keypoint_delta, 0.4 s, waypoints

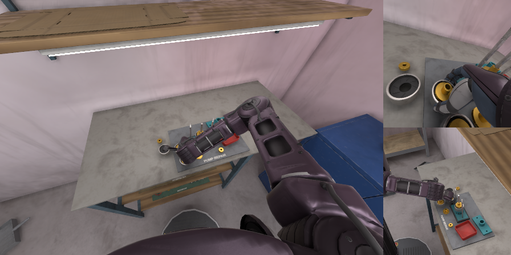R -60 586 329, -33 94 9, 27 0 96, 50, tips 14 5 105, 19 67 105, 4 68 105, -8 36 47, -18 35 42. Base. Head -7 52. Camera 1522, 0 78 62, 100 0 0

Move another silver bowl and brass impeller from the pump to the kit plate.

R500499500503501511497501488t501500500i500500501m500499500r500500500l500500500 B500500500
